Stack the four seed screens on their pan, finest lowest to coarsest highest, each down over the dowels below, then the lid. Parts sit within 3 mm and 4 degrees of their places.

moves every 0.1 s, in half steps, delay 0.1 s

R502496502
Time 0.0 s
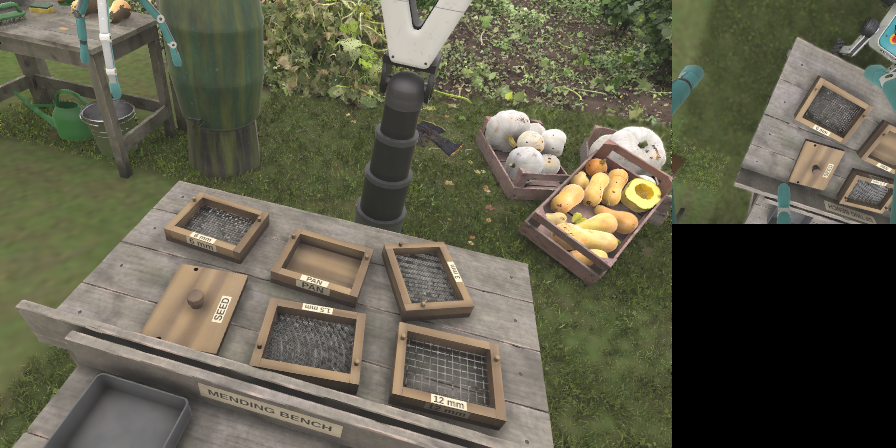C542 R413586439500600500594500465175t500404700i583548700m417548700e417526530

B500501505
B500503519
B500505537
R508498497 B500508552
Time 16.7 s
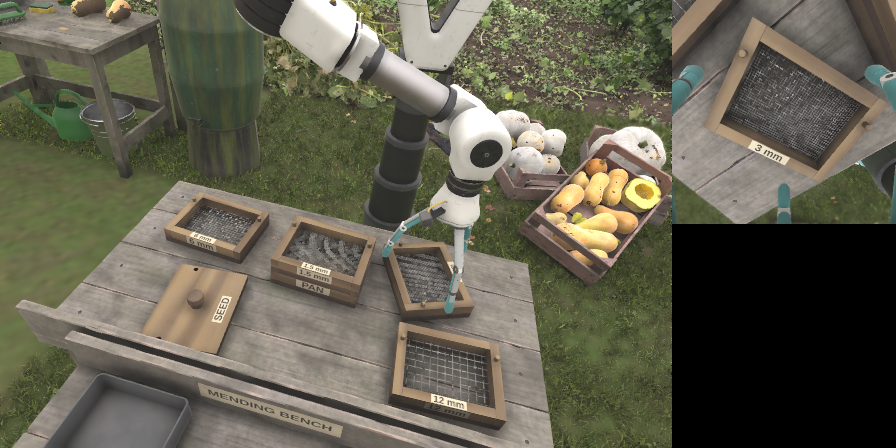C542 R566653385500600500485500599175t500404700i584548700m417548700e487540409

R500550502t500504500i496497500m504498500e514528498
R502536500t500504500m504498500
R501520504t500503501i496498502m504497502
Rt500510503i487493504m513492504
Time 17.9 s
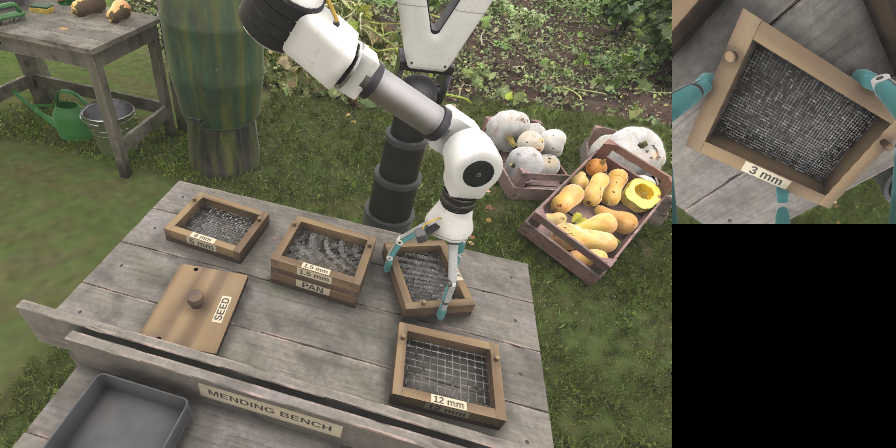C542 R566657385500600500486500599153t500419702i574541702m426541702e488542409

R503422504
R502424502
R502446502
hold
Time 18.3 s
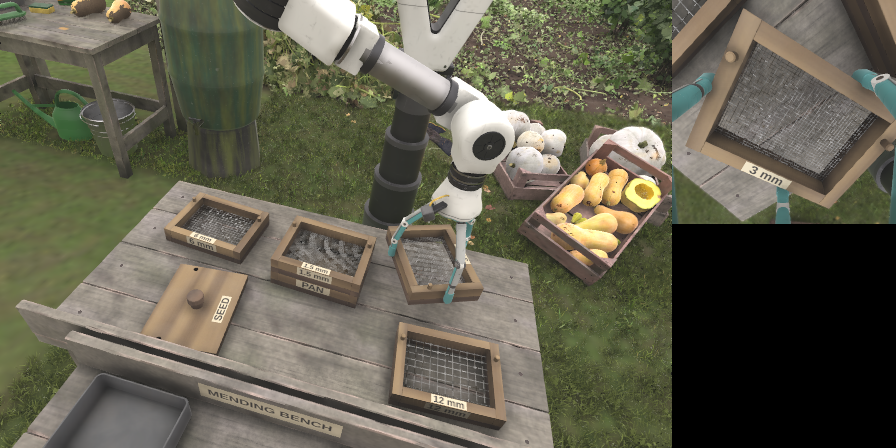C542 R566645385500600500486500599153t500419702i574541702m426541702e486535409

Ri473489504m527489504
hold
hold
R492484503500508502500
R483472505500520500500
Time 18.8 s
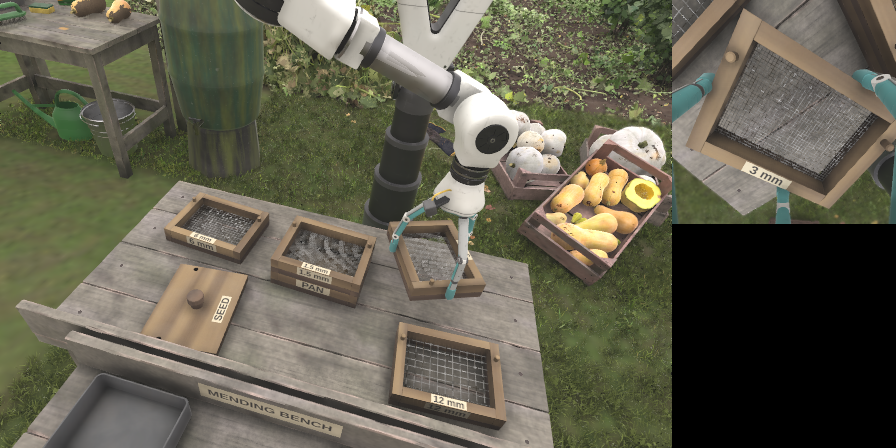C542 R566644385500600500486500599153t500419702i574541702m426541701e485534409

R463460508500540500500t500511502i472490504m527490504e456474517
R445460513500558500500e443474523
R427462514500574500500e424476534
R416472517502586500500e417488539
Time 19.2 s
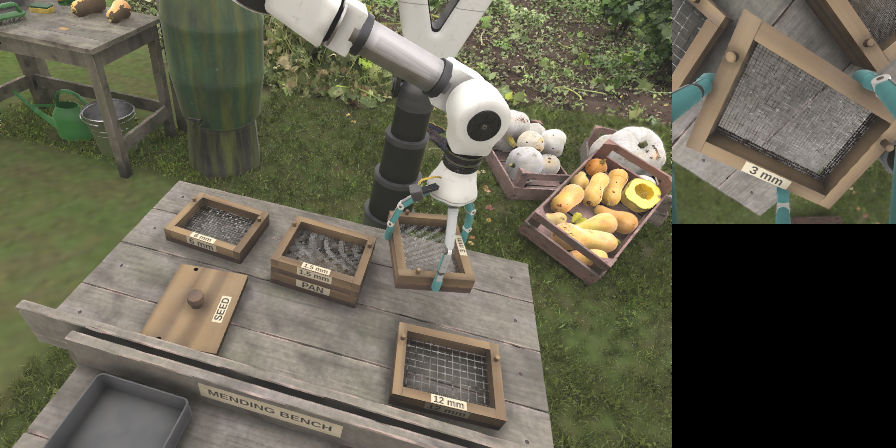C542 R559638386500600500512500599153t500419702i574541702m426541701e476530413

R407478517502592500500i472490504m528491504e412494546
R408484519502594502500e417498550
R408490519500596502500e419502553
R407494517500596502500e420504559
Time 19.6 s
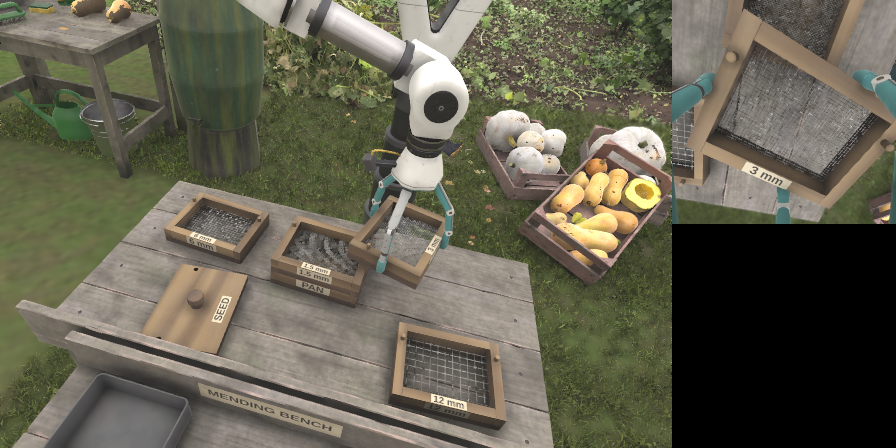C542 R542635389500600500563499578153t500420702i574541701m426542701e461529422

R407500517500596500500e423506561
R408502519500594500500i471491504m529491504
R409504516500594500500
R411504516500592502500
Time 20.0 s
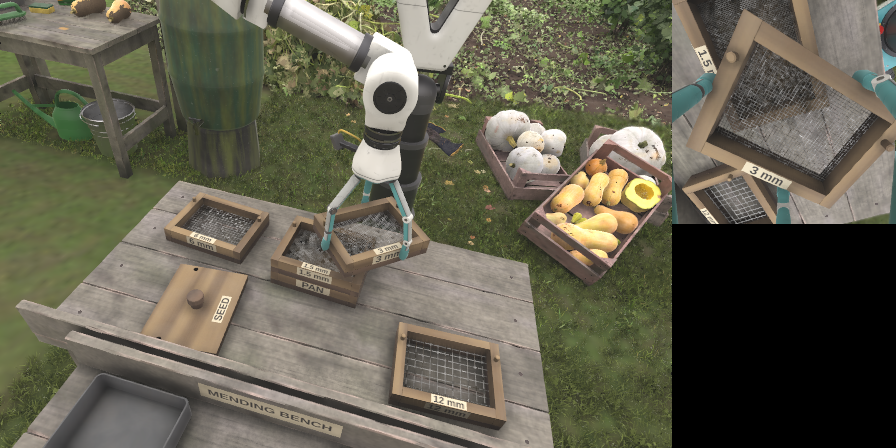C542 R525635392501600500595499530153t500420702i574542701m426542701e448530433

R419506515502584502500
R433506515502570502500
R453504509500552500500
R471502507500534500500e480504527
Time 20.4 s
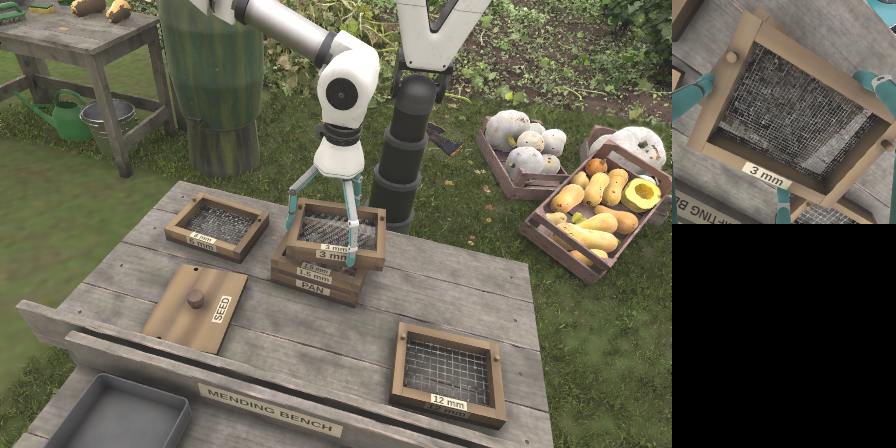C542 R511637394500600501598500481153t500420702i574542701m426542701e440533443

R486500504t500509502i471492504m529492504e488498516
Re495496507
hold
R502496502498500500500
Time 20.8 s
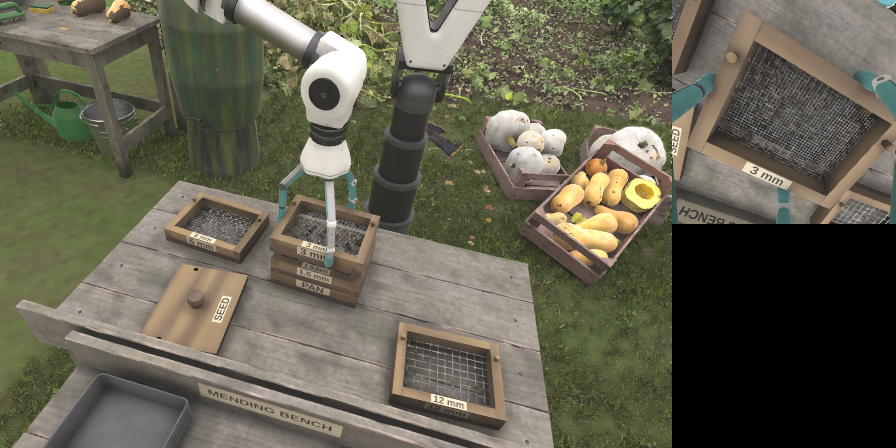C542 R508638395501600501596500470153t500420703i574542701m426542701e439532445

Ri471492504m529492504
hold
Rt500508501
R504502501
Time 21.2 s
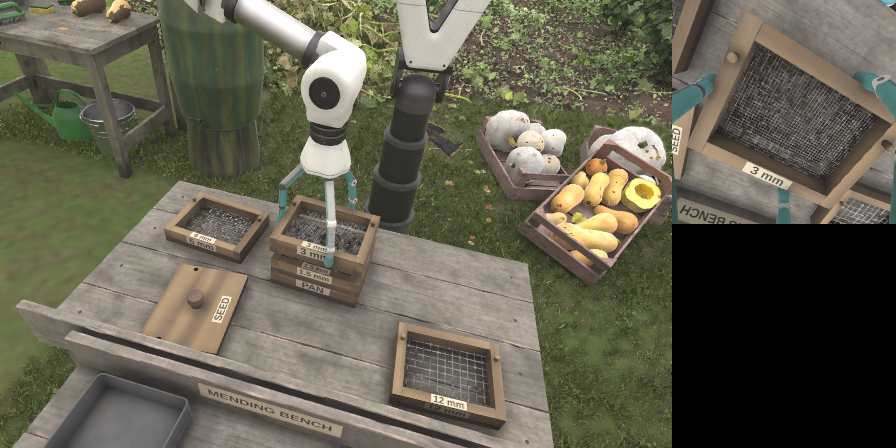C542 R508638395501600500596499470153t500420703i574542701m426542701e438532445

R506506501500500502500
R505508503
R504510501i470493504
R502510502m529493504
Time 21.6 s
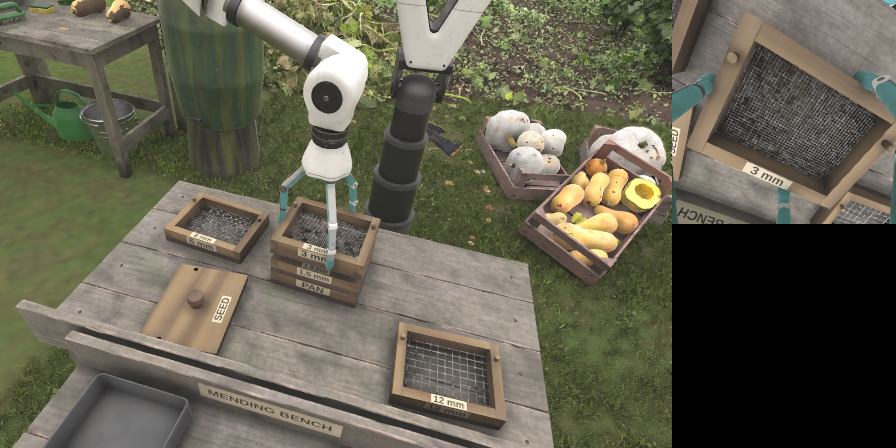C542 R509639395500600500596500470153t500420702i574542701m426542701e439533444

R502510502t500507501
R500508502i471492504
R503508504
R503508504
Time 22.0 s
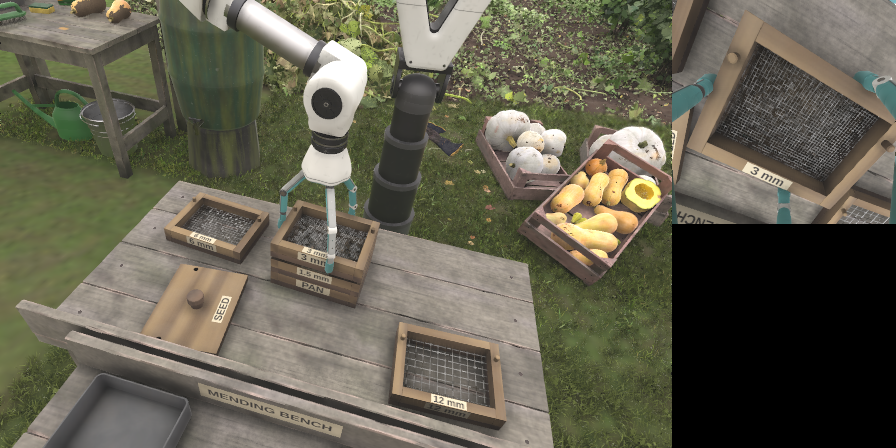C542 R509642395500600500596500470154t500421702i573543701m426543701e439534443

R502508502t500505501i478494504m522494504
Rt500502501i493498502m507498502
R502498502t500499500i501500500m499500500
Rt500499500i501501500m499501500
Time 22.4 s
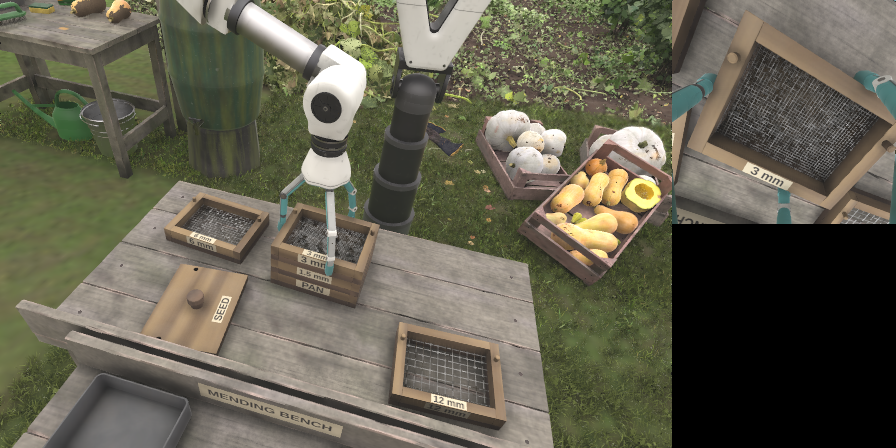C542 R509643395500600500596500470157t500420702i575543701m424543701e439535443

R502496502t500498500i501501500m499501500
Rt500497500i501501500m499501500
Rt500491500i503502500m497502500
Rt500490498i505503499m495503499
Rt500491498i505503499m495503499
R502496502t500494498i504502499
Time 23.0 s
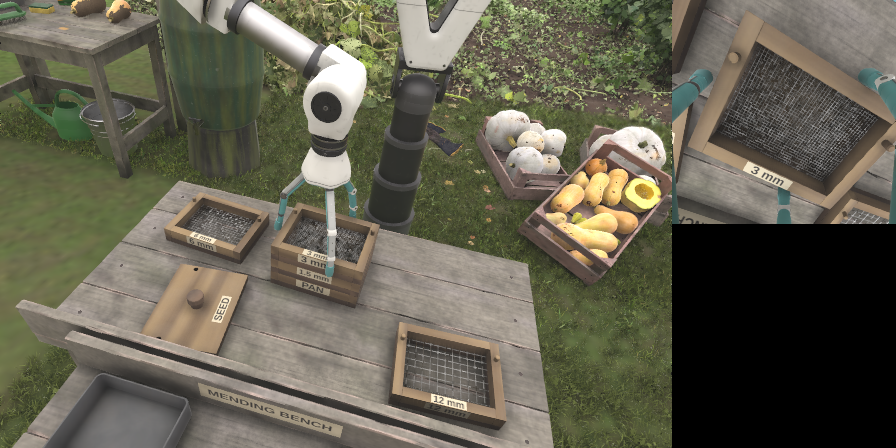C542 R509643395500600500596500470169t500411702i579546701m421546701e440535443

R502482502t500496499m498501499
R502466502
R502450502
R499444504
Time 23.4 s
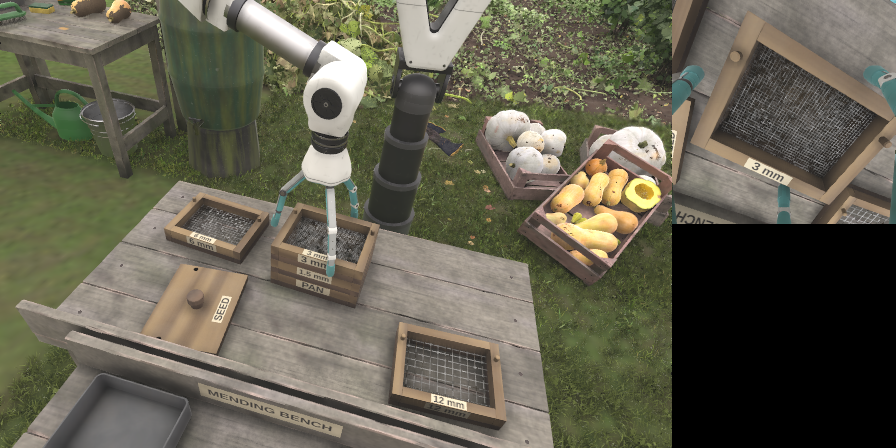C542 R509640395500600500596500470175t500404700i583548700m417548700e439534444

R491446507
R476454514e475476536
R447464527500502500500e461484563
R419474537e451492589
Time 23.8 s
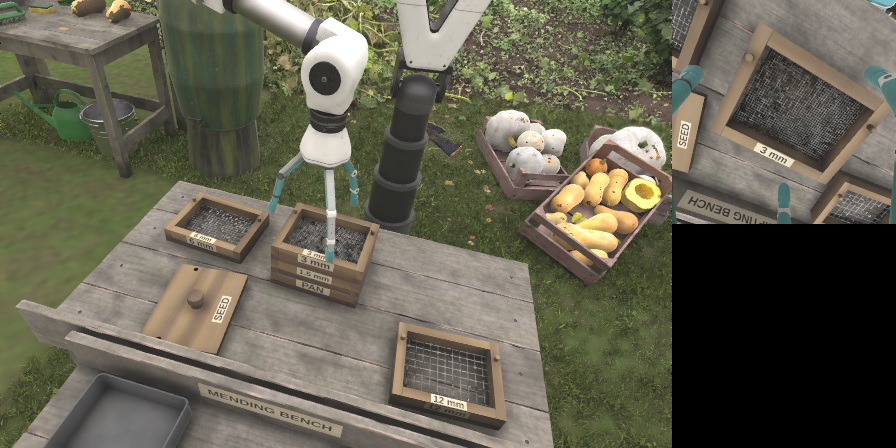C542 R506631396500600500596500470175t500404700i583548700m417548699e435529450

R392486547e439504617
R375496554500502500500e442512635
R367508557e449518640
R366522560
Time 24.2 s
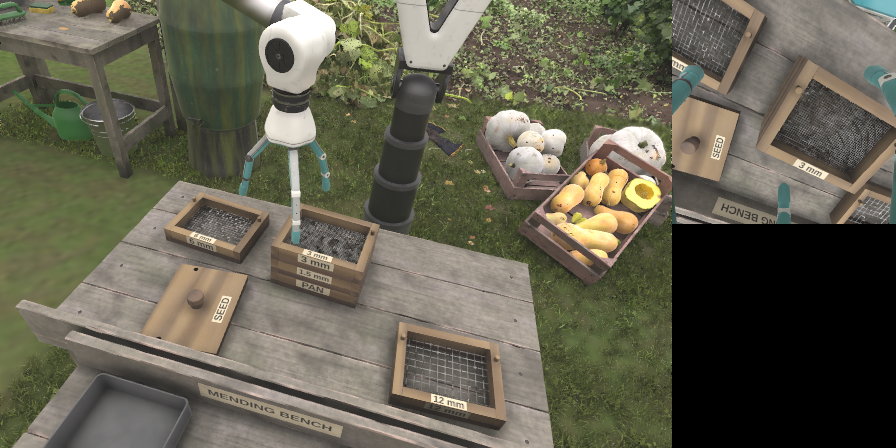C542 R486629404501600499595499469175t500404700i583548700m417548699e425531472

R366540560500502502500
R369552557
R383560553500502502500
R400564544
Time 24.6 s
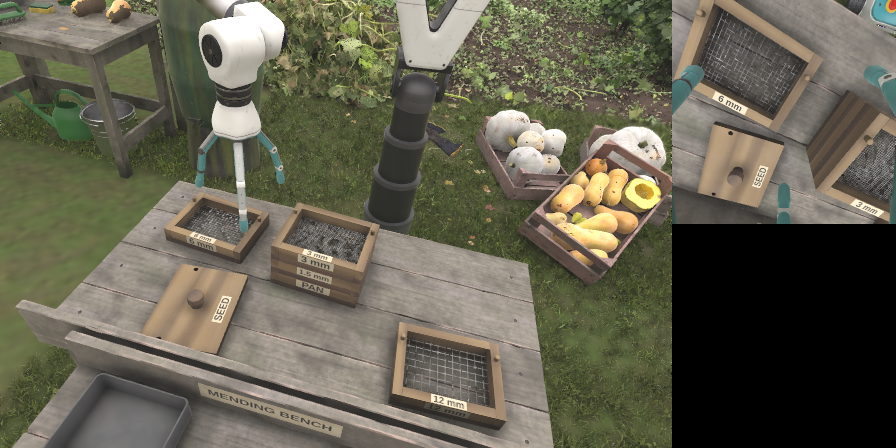C542 R463636414501600500595499468175t500404700i583548700m417548699e421535493

R428562534
R455552521
R480532511
R493512505
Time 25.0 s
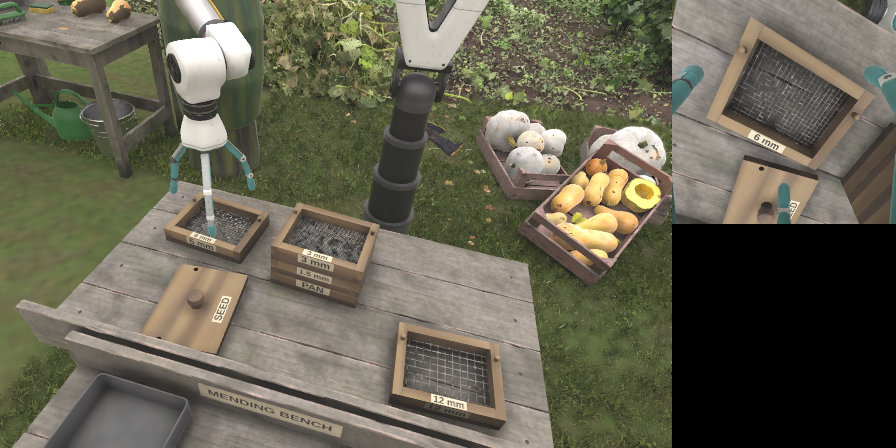C542 R450647420500600500595500468175t500404700i583548700m417548699e421536498

hold
hold
hold
R504516501500502500500
R504534501
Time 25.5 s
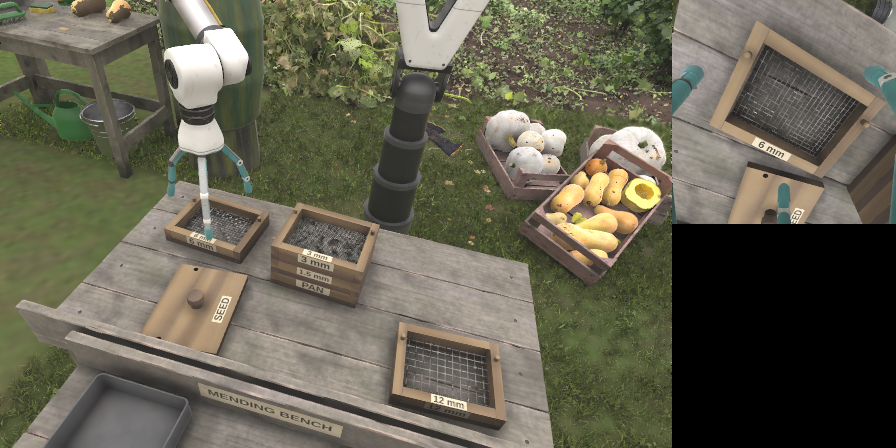C542 R449648420500600500595500468175t500404700i583548700m417548699e421536498

R502552502
R502556502t500502500i498499500m503499500
R502550502t500504500i497498500m504498500
R502536502500500500500t500504500
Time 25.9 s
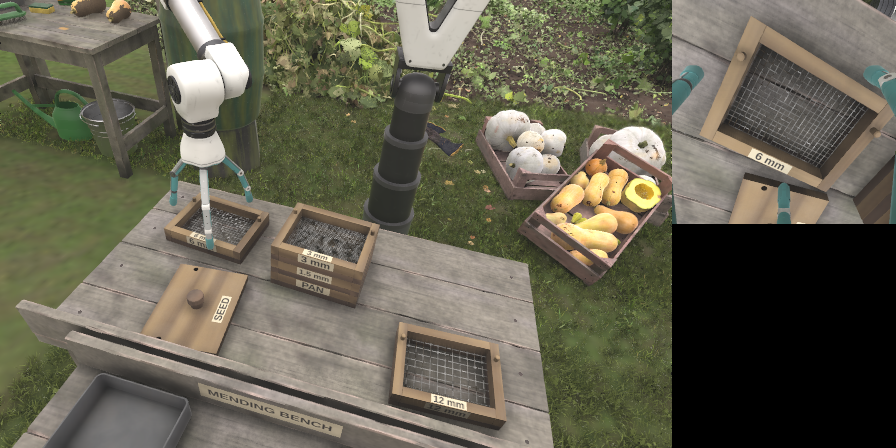C542 R449657420500600500594500467175t500405700i581547700m419547700e421537493

R502520502m503498501
Rt500508502i489494503m512493503
Rt500501500i499499500m502498500
Rt500507501i492495502m508495502
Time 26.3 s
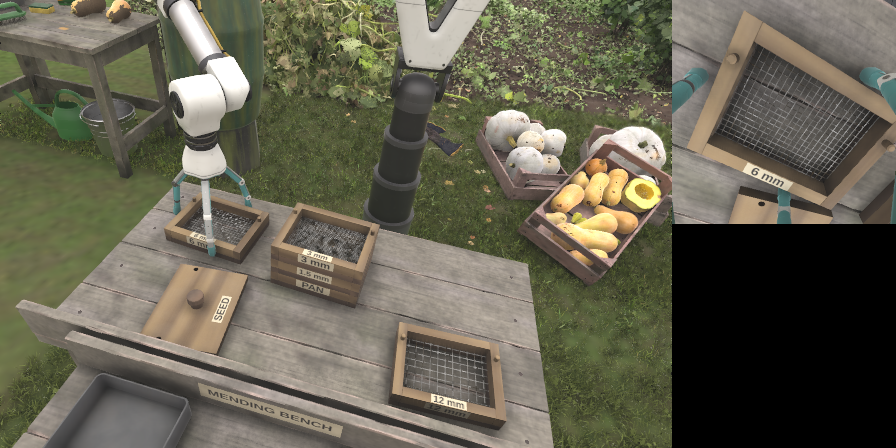C542 R449661420500600500594500467161t500412701i576544701m425543701e421538491

Rt500511502i485492503m516492503
Rt500519504i475486505m526486505
Rt500515503i475487505
R502496502m525487504
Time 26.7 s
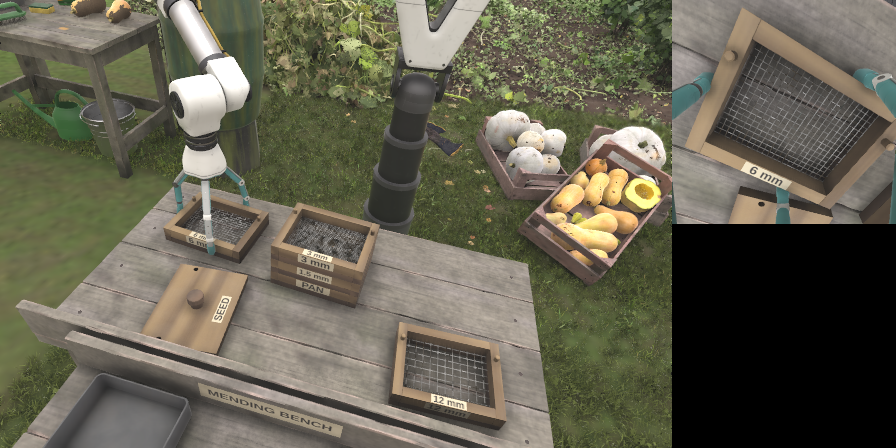C542 R449661420500600500594500467154t500419702i575541701m427540701e421538491

R502486502i475488504
R502474502m525488504
R502450502
R503432504
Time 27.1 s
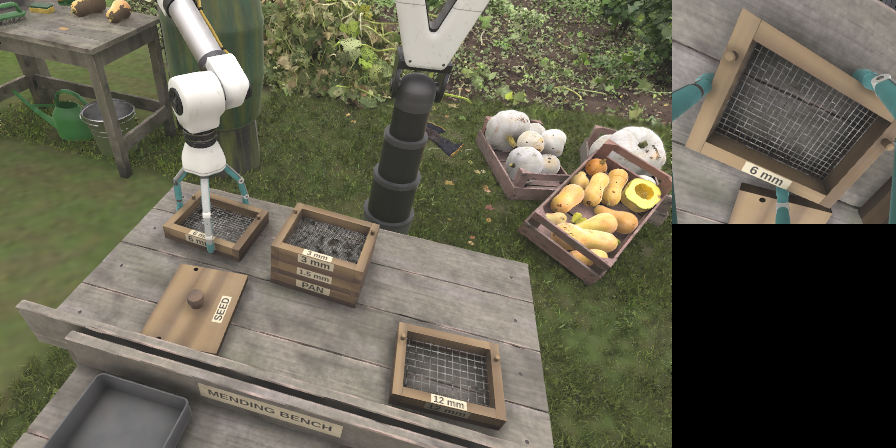C542 R449658420500600500594500467153t500419702i575541702m427540701e421537494

R504420501
R502424502
R502446500
R502472502i475489504m526489504
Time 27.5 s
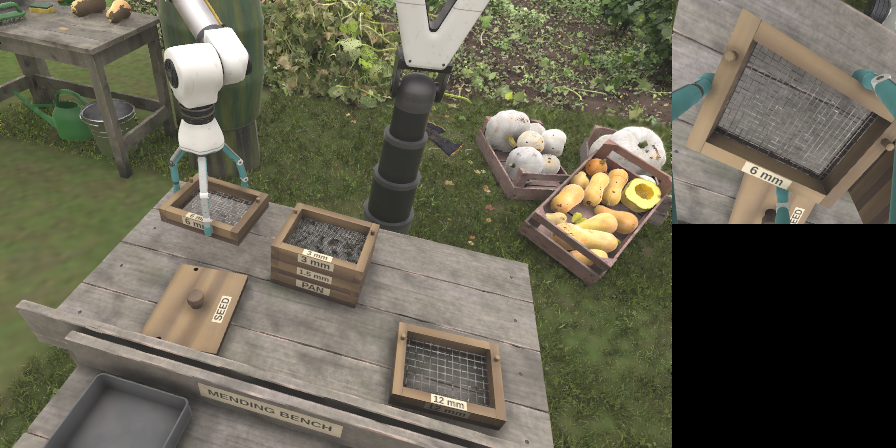C542 R449645420500600500594500467153t500419702i574541702m427540701e421536499

hold
hold
R514468498
R531438491
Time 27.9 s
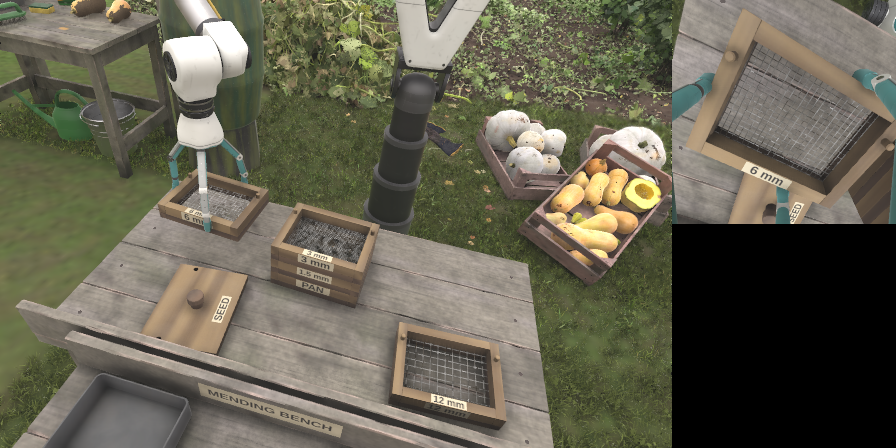C542 R450644420500600500594500467153t500419702i575541702m427540701e421535500

R559412477t500512502i474490504
R586408466
R613420456500498500500
R630440449m527490504e510484395
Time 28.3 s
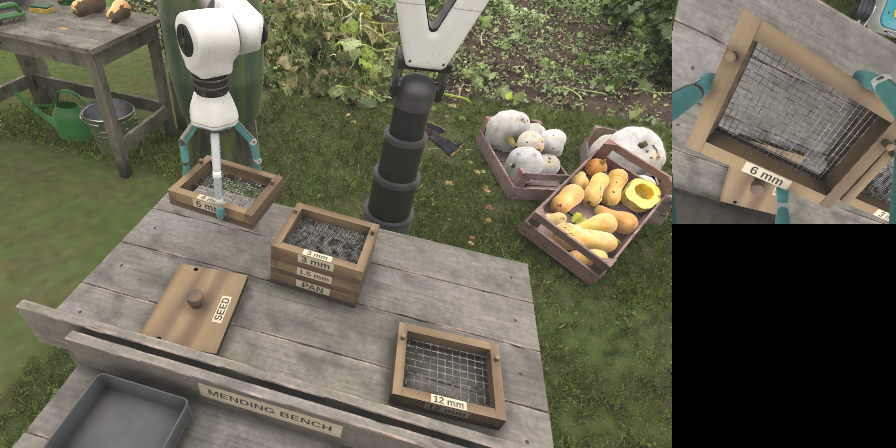C542 R463629414500600500594500467153t500419702i574542702m427540701e421534493

R637462446e519482378
R639478444500498500500e530480368
R639494446e541486364
R638502448e550492367
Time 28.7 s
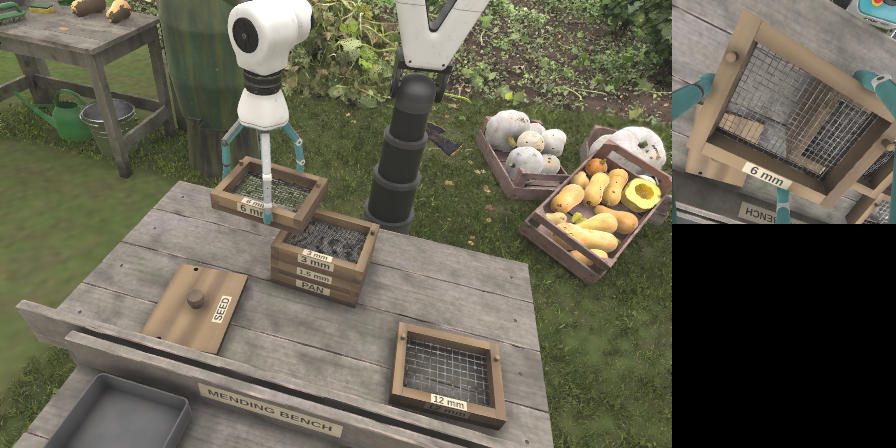C542 R486624404499600500595501468153t500420702i574542702m427541701e426531469

R624510452500498498500e552498382
R605514459e550502405
R575514472
R550512484
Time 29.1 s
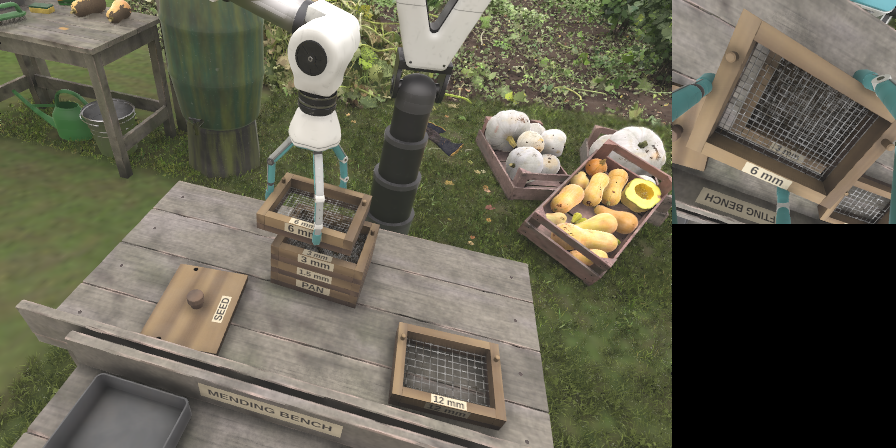C542 R506627396500600501595501469153t500420702i574542702m427541701e436530449

R525508494
Ri473490505m528490504
hold
R502496502
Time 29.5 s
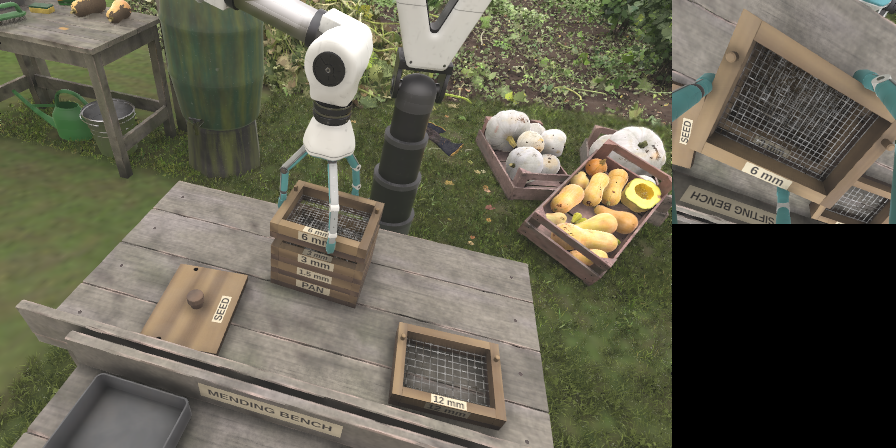C542 R509629395500600500595500469153t500420702i575542702m427541701e437531446

hold
hold
R502502502
R502506502
R502510502
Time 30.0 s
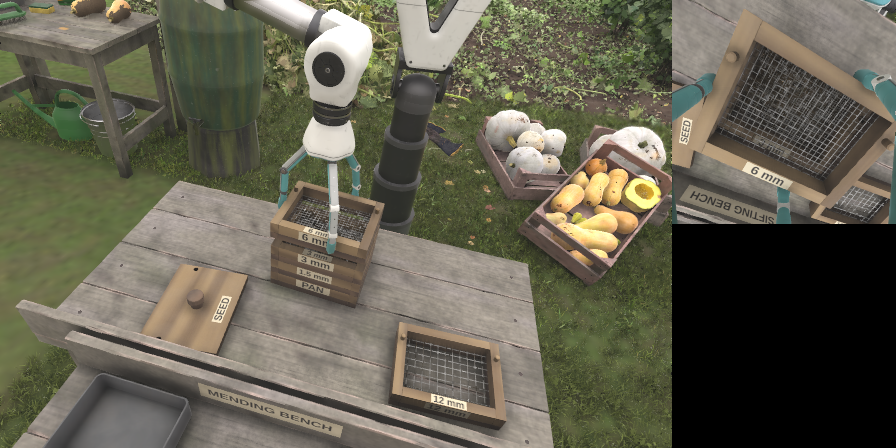C542 R509629395500600500595500469153t500420702i575542702m427541701e437531446

R502510502
R503510504i472490504m528490504
R503510504
R502508502
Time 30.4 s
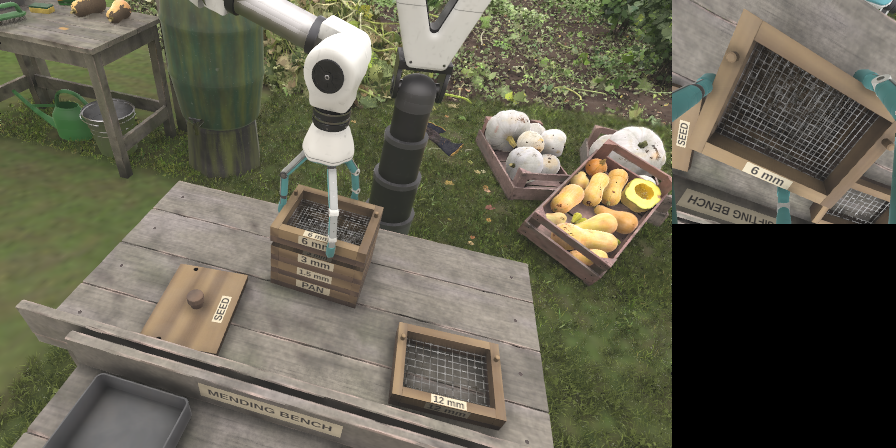C542 R509632395500600500595500469153t500420702i575542702m427542701e438533446

R502508502
R502508502
R502508502t500508502i478493504m521493504
Rt500503501i493498502m507498502
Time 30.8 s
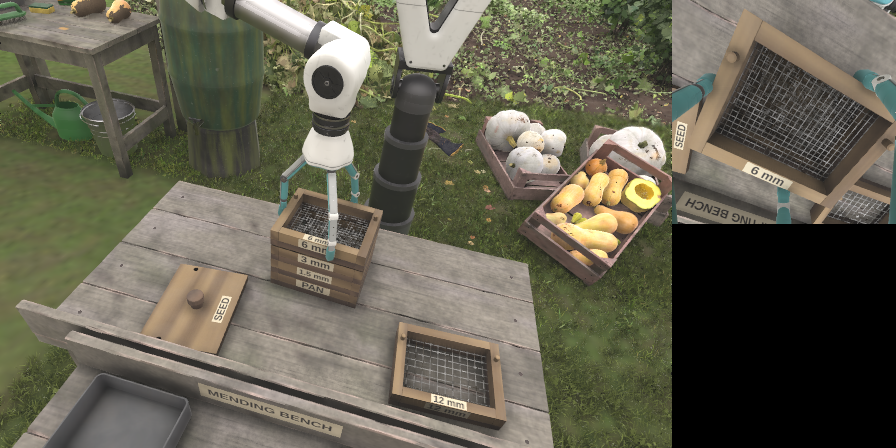C542 R509634395500600500595500469153t500420702i575542702m427542701e438534446

R502498502t500499500i501500500m499500500
Rt500499500i501500500m499500500
Rt500498500i501501500m499501500
Rt500497500i502501500m499501500
Rt500492500i503502500m495503500
Rt500490499i504503499m494504499
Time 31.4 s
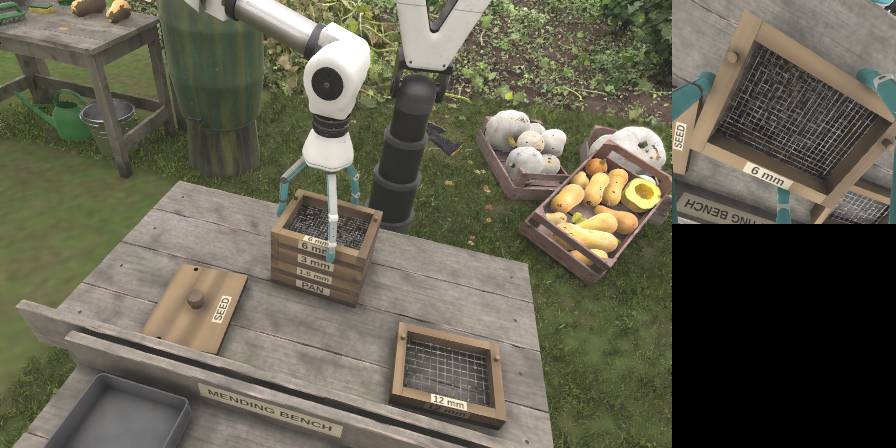C542 R509634395500600500595500469163t500415702i579544701m423544701e438534446

Rt500491498i504503499m495504499
R502494502t500494498m497502499
R503482504i502502499
R503466504t500498499m498501499
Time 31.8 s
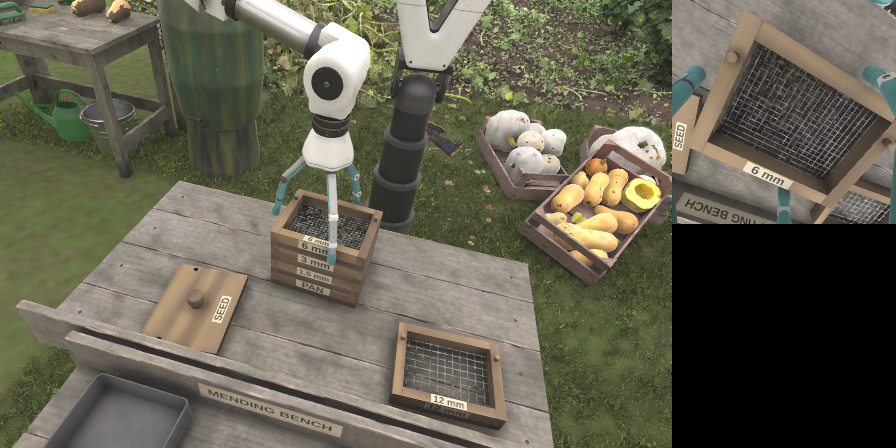C542 R509633395500600500595500469175t500405700i582547700m418547700e438534446

R503450504
R504444499500498500500
R511446492
R523454480
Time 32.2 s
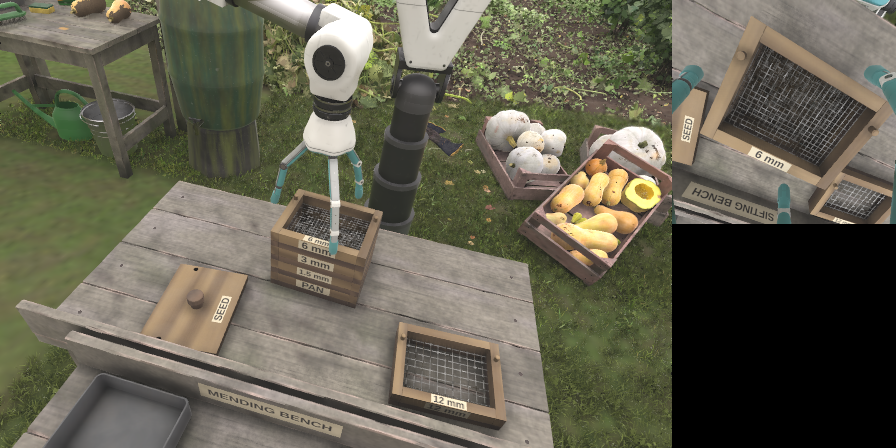C542 R509626394501600500595500470175t500404699i583548700m416548699e437531447

R544462457500498502500e532474457
R565472435500496502500
R586484414
R598496400500494500500
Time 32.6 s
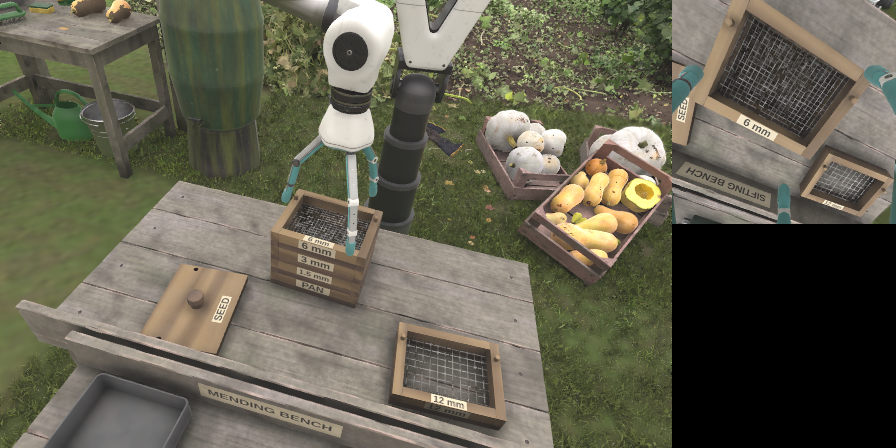C542 R518619384500600500596500471175t500404699i583548700m416548699e446526435

R605510394
R605522392498494500500e610516412
R605540392498494500500e619528418
R605556392498494500500e628540425
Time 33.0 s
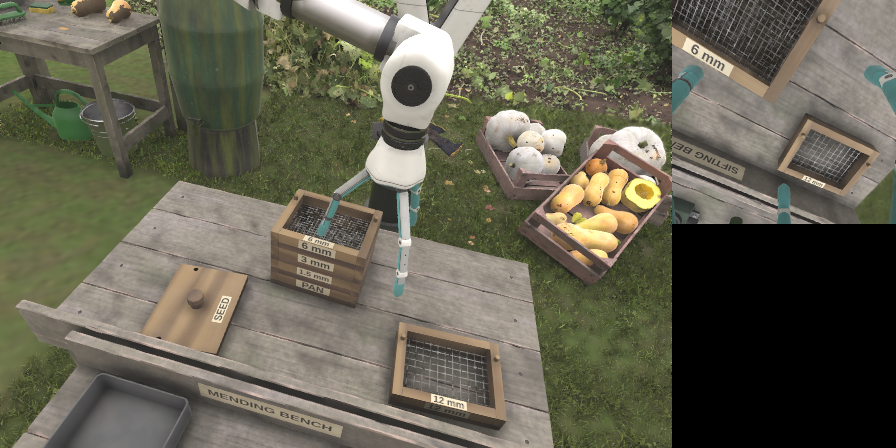C542 R537623364500600501597501475175t500404699i583548700m416548699e467529418

R605572392498494498500e635552434
R603578395
R593580406496496499500
R577578423496496501500
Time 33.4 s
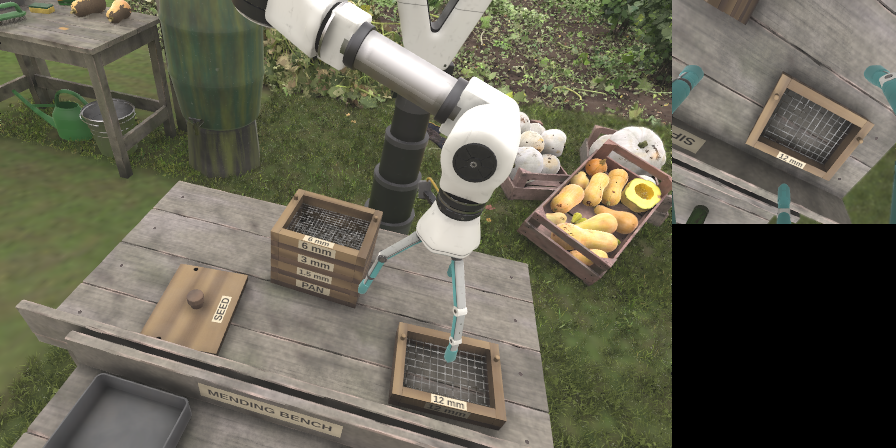C542 R554636345500600501597500478175t500404699i583548700m416548699e492538408

R554570445
R535558464
R516536483
hold
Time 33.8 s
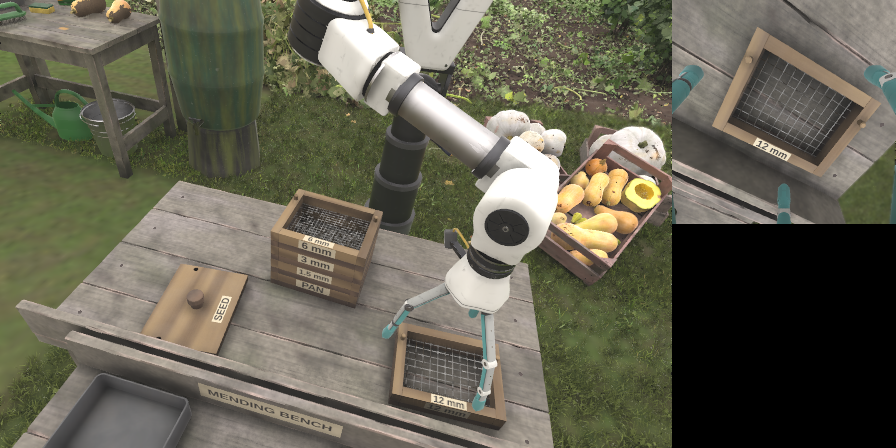C542 R562648337500600501598500479175t500404699i583548700m416548699e507547406

hold
hold
hold
R502516500
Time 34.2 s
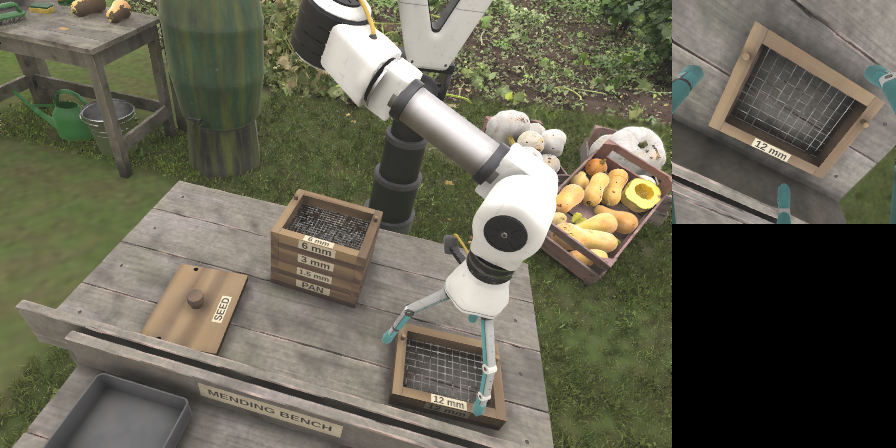C542 R562648337500600500598500479175t500404699i583548700m416548699e506547406

R502534500500498500500
R502552502
R503556504t500503500i498499500m503498500e525532504
R503548504t500505500i496498500m505497500
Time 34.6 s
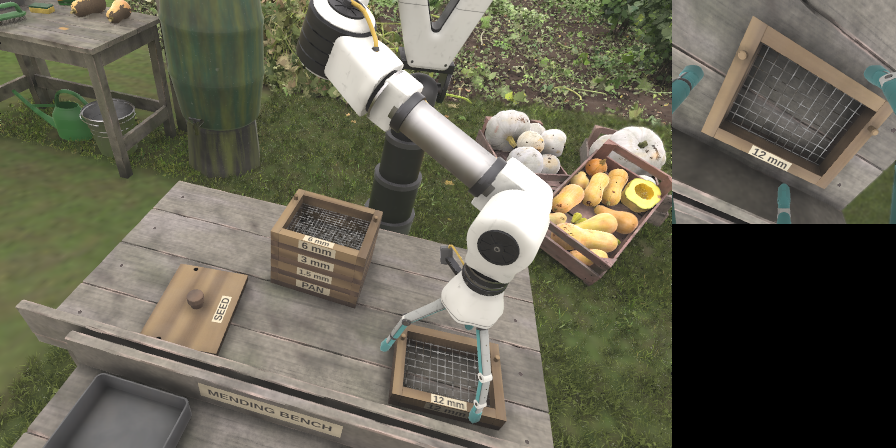C542 R562654337500600500598500480175t500404699i583548700m416548699e509551406

R502536502
R502520502t500504501i496497501m505497502
Rt500501500i499499500m501500500
Rm499500500
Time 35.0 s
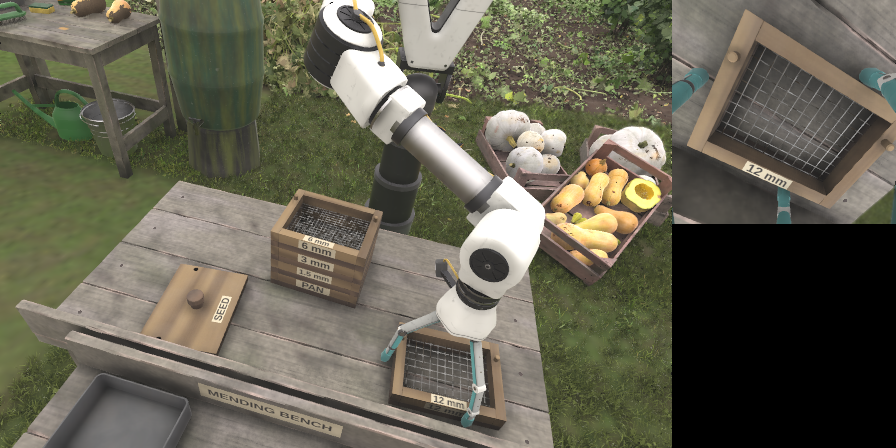C542 R562661337500600500598500480166t500410700i578545700m423544700e512555407

Rt500501499i500500499m500500499
Rt500507500i495497500m506497500
Rt500512500i491495500m510495500
Rt500512500i490495500m510495500
Rt500500501i497499501m503499501
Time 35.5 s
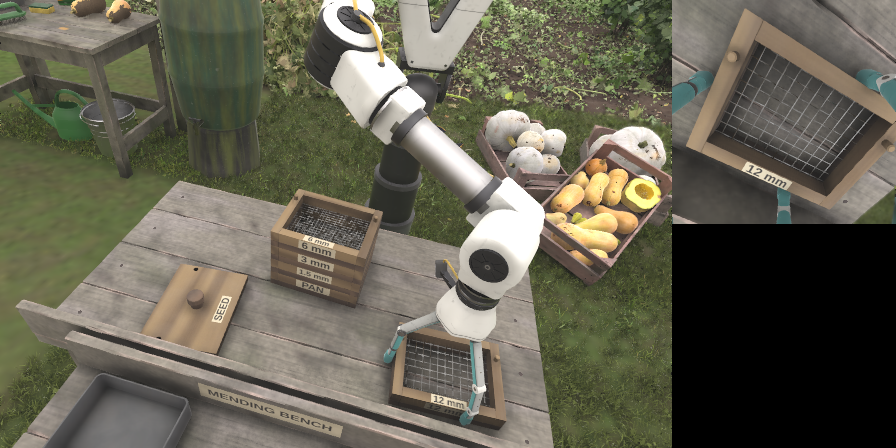C542 R562661337500600500598500480157t500417700i575543700m426542699e512555407

Rt500506502i487493504m513493504
Rt500514503i476487505m524487505
Rt500520502i471484504m529484504
R501496504i472485504
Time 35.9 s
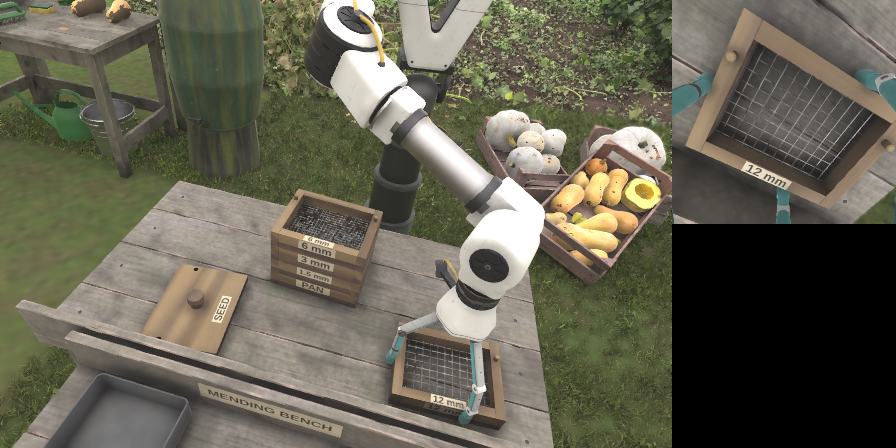C542 R562661337500600500598500480153t500420700i574542700m427541700e511555407

R503486504i471486504m529486504
R503472504t500516502
R502450502t500515502
R502432502
